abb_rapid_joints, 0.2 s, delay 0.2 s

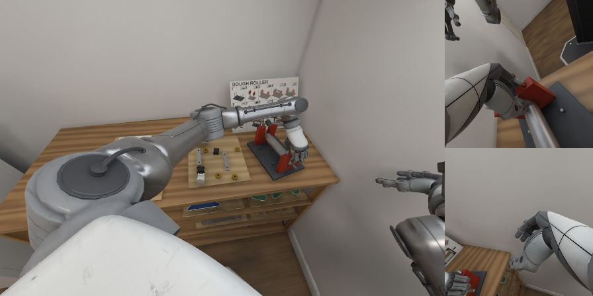R joints 27 35 -30 140 6 -101 111, 587 -187 307, 50 50 -70, 70 -71 -1, 50, tips 13 18 134, 25 84 135, 6 84 136, -11 84 132. L joints 61 30 -51 69 99 -80 -86, 694 72 116, 15 -9 -98, 55 84 0, 25, tips 15 -30 134, 25 -71 135, 7 -71 135, -12 -70 131. Torso joints 851. Base. Head 36 47. Camera 121 46 689, 55 40 -73, 59 -81 0
T_ROB_R: MoveAbsJ [26.8,35.4,-30.1,140.4,6.0,-101.2,110.9], vmax, fine, tool0;
T_ROB_R: g_MoveTo 49.7;
T_ROB_R: Set_thumb [13.2,17.9,133.8];
T_ROB_R: Set_index [25.1,83.7,135.5];
T_ROB_R: Set_middle [6.4,83.9,135.6];
T_ROB_R: Set_ring [-11.1,84.4,131.6];
T_ROB_L: MoveAbsJ [61.3,29.6,-50.6,68.6,98.7,-79.6,-85.7], vmax, fine, tool0;
T_ROB_L: g_MoveTo 25.4;
T_ROB_L: Set_thumb [15.2,-29.9,134.0];
T_ROB_L: Set_index [24.8,-71.5,134.9];
T_ROB_L: Set_middle [6.6,-71.4,135.2];
T_ROB_L: Set_ring [-11.6,-69.8,131.1];
Set_torso [850.7];
Set_base [0.0,0.0,0.0];
Set_head [36.1,46.9];

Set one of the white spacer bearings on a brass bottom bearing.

T_ROB_R: g_MoveTo 49.5;
T_ROB_R: Set_thumb [13.4,17.8,133.8];
T_ROB_R: Set_index [25.3,83.2,135.5];
T_ROB_R: Set_middle [6.4,84.0,135.6];
T_ROB_R: Set_ring [-11.2,84.3,131.6];
T_ROB_L: g_MoveTo 28.2;
T_ROB_L: Set_thumb [15.3,-29.7,133.8];
T_ROB_L: Set_index [24.9,-73.4,135.1];
T_ROB_L: Set_middle [6.6,-73.3,135.3];
T_ROB_L: Set_ring [-11.6,-71.7,131.3];
Set_head [36.0,46.9];
